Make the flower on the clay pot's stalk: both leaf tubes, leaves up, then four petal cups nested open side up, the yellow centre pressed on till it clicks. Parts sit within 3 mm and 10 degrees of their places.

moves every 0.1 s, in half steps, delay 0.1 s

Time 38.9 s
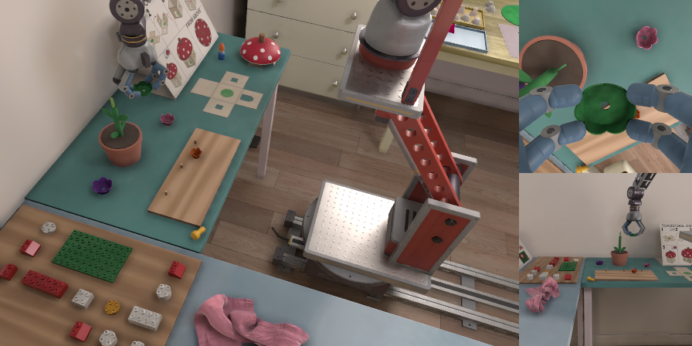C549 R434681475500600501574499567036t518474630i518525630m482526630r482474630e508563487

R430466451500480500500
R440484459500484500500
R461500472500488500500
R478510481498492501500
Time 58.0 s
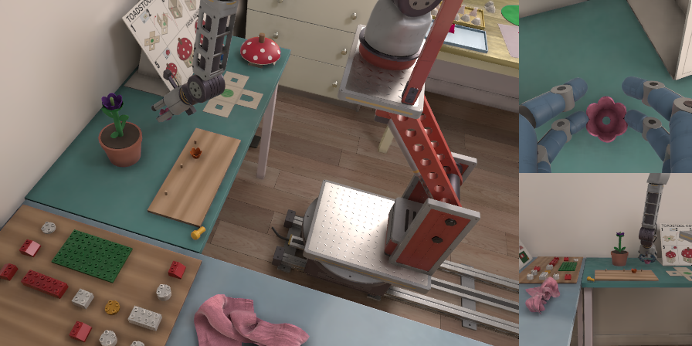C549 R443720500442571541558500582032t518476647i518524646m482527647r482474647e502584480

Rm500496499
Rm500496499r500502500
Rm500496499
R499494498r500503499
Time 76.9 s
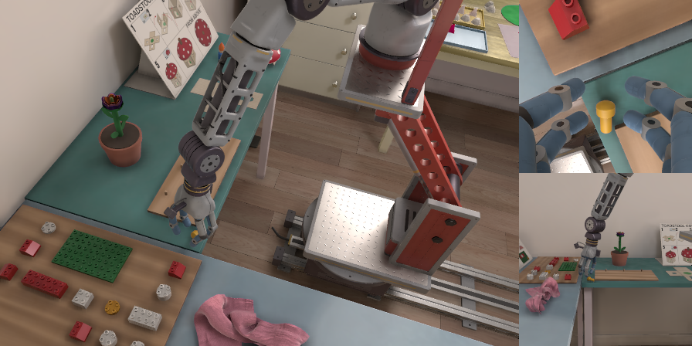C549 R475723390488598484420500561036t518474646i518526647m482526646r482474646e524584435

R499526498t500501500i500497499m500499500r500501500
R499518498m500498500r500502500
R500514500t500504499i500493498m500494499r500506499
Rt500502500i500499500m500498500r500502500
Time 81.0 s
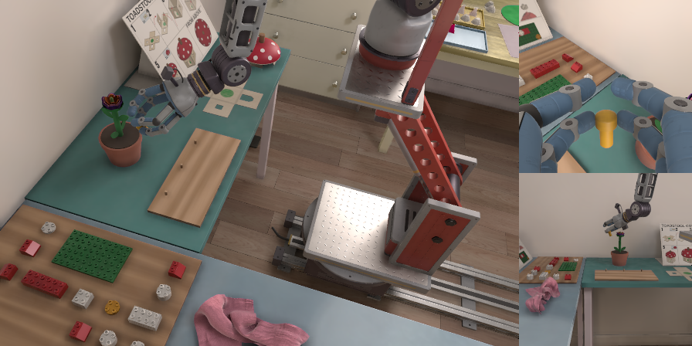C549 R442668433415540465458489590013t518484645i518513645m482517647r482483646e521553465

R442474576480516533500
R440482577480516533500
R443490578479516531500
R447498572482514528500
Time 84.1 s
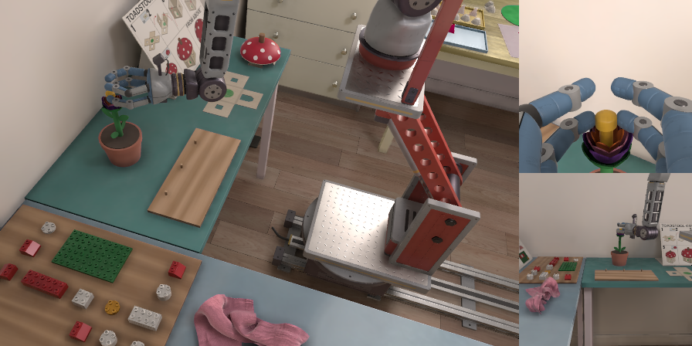C549 R421671461403497478478500598018t518481646i518515646m482518647r482482647e502582480

Rt500458497i500545498m500543498r500454497
Rt500477495i500529495m500529495r500470495
Ri500514496m500515496
Rt500496499
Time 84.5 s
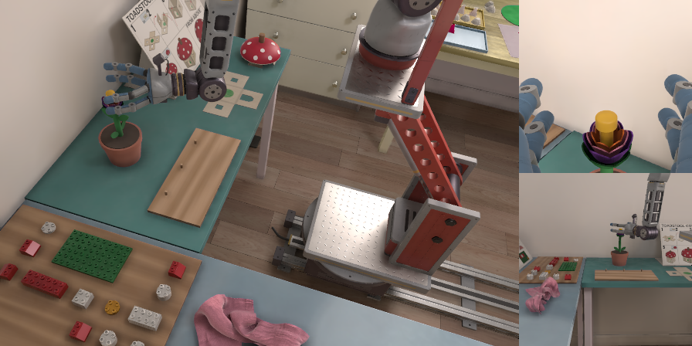C549 R421671461403497478478500598122t518430648i518568649m482566649r482433649e502582480

Rt500497499m500503499
Ri500501499
Rt500500499
R496504500501500493500
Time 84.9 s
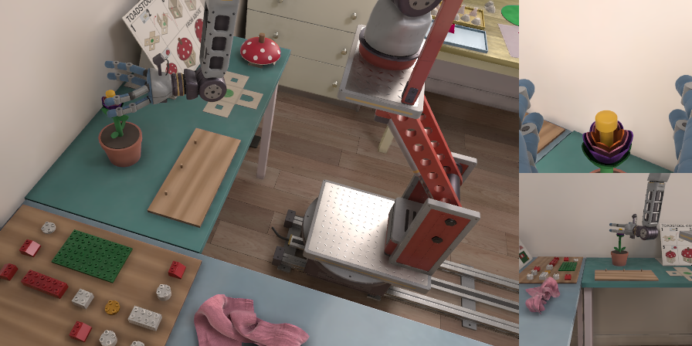C549 R421671461403497478478500598126t518426647i518574647m482574647r482426647e502582480

R491508500504500485500
R486510498507500471500
R483514497511500456500
R480518496511500442500
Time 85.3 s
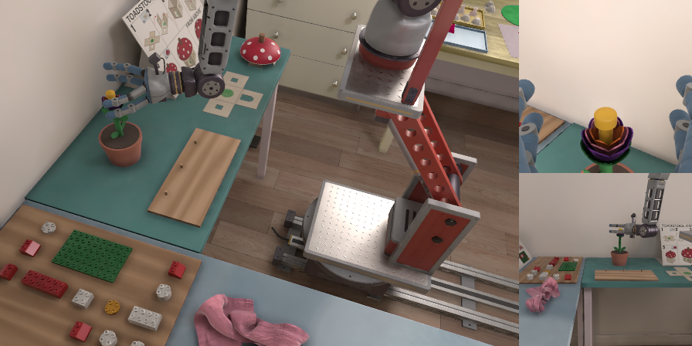C549 R419673461403507478478499598126t518426646i518574646m482574647r482426647e503578480

R481524497514500434500
R484528498514500434500
R488528497516500434500
R490530498514500434500
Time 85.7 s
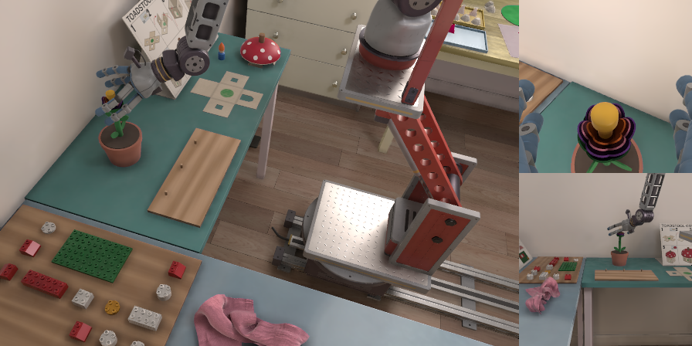C549 R415678460414547480478500597126t518426646i518574646m482574647r482426647e509564481

R493528499514500434500
R498528501514500434500
R502526499515500436500
R504524500513500437500
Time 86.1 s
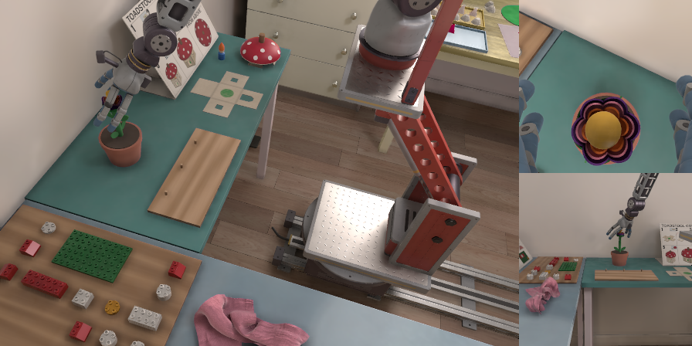C549 R414685460442581487478500597126t518426646i518574646m482574647r482426647e509563482

R505524502514500439500
R510524502513500441500
R512524501512500449500
R512518503509500461500
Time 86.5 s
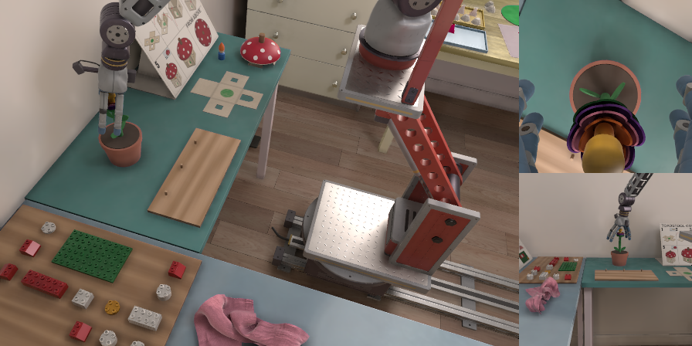C549 R416690461480598496478500597126t518426646i518574646m482574647r482426647e504575480

R511512504506500475500
R507510501503500488500
R503512501
R502514499
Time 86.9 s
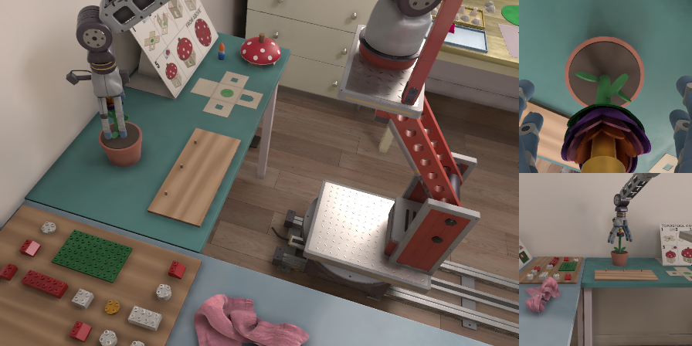C549 R419693461499600500478500597126t518426646i518574646m482574647r482426647e501588480

R500514500
R500514500
R500514500
R500516500
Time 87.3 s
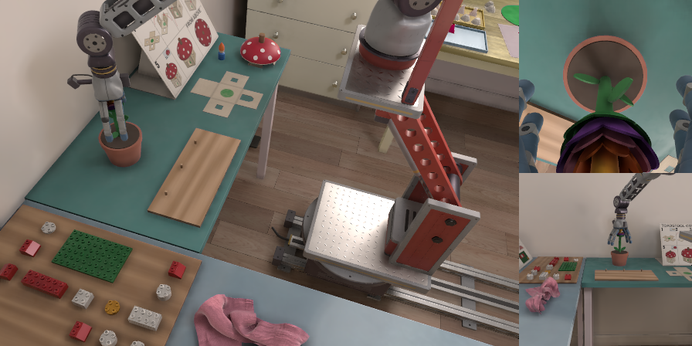C549 R419696461500600500478500597126t518426646i518574646m482574647r482426647e500590479

R500518500
R500522500
R503526501
R503530501
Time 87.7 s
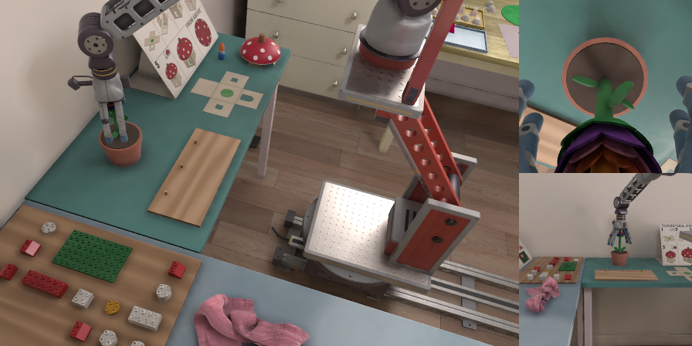C549 R418697461499600500478500597126t518426646i518574646m482574647r482426647e500591479

R504534500
hold
hold
R505524502
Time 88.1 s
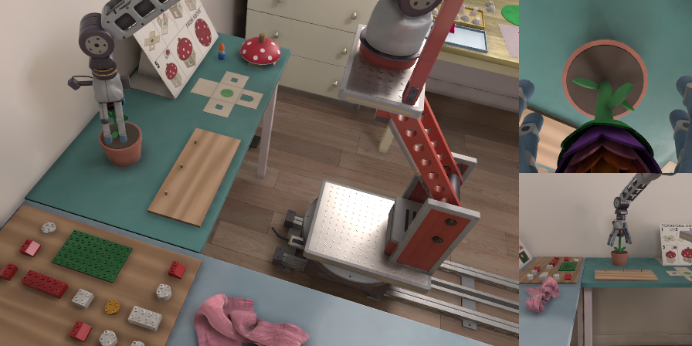C549 R418697461498600500478500597126t518426646i518574646m482574647r482426647e500591479

R505510502
R507482501
R510454502
R522428505500500500500
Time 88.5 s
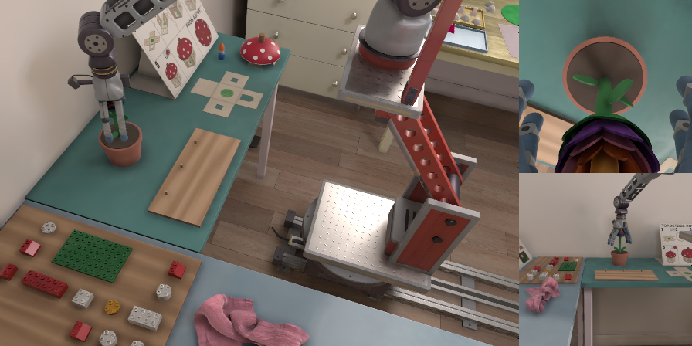C549 R419695461499600500478500597126t518426646i518574646m482574647r482426647e500590479

R536420508498500505500
R549422511497500512500
R557428514495500518500
R564434515495502522500
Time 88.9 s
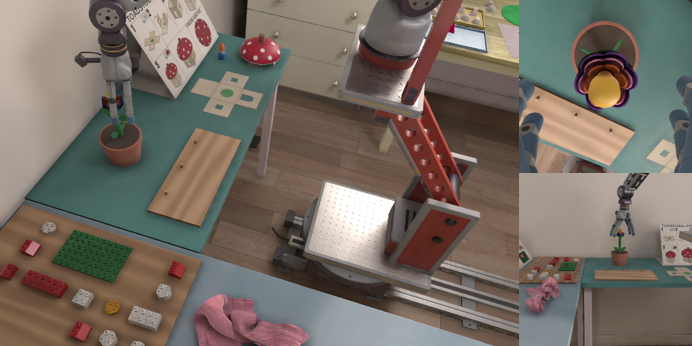C549 R426680463493600499478500597126t518426646i518574646m482574647r482426647e506570481

R568440515495502522500
R568446515497500519500
R564456515498500514500
R549468511
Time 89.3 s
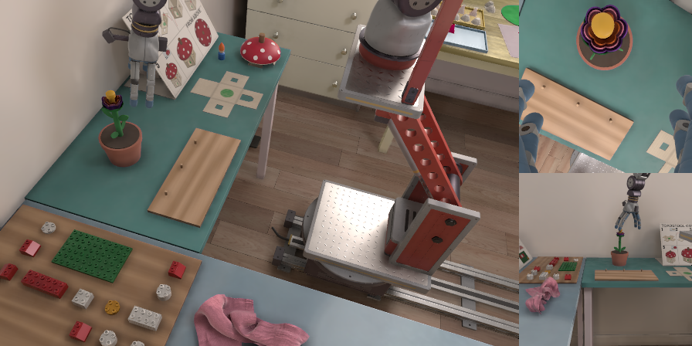C549 R439668466479598496478500598126t518426646i518574646m482574647r482426647e519546484

R532482508499500503500
R515494504
hold
hold
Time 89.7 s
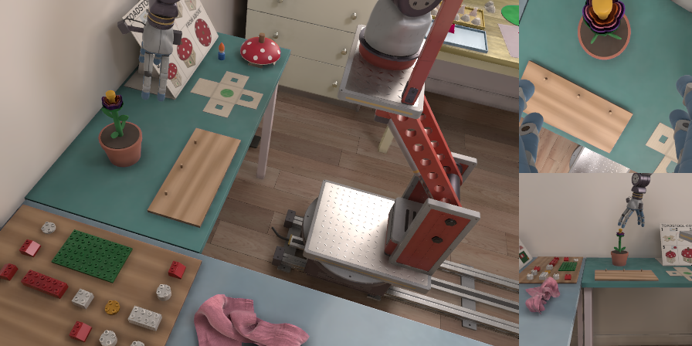C549 R445665467476597495478500598126t518426646i518574646m482574647r482426647e525538485

hold
hold
hold
hold
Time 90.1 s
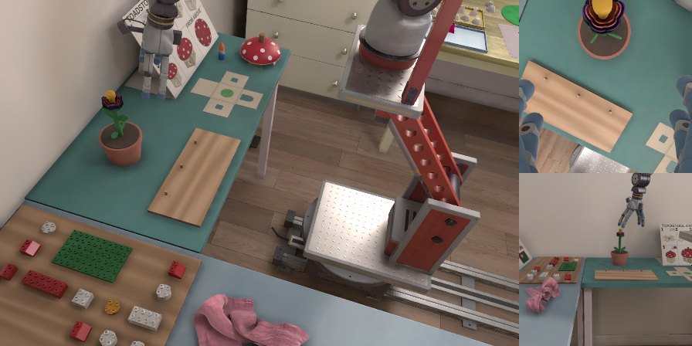C549 R445665467476597495478500598126t518426646i518574646m482574647r482426647e525538485

hold
hold
hold
hold
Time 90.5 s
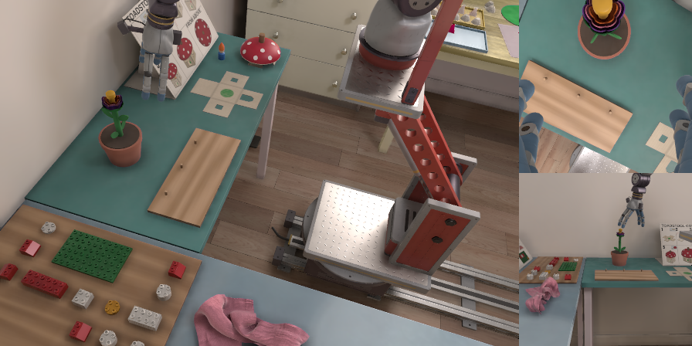C549 R445665467476597495478500598126t518426646i518574646m482574647r482426647e525538485

done
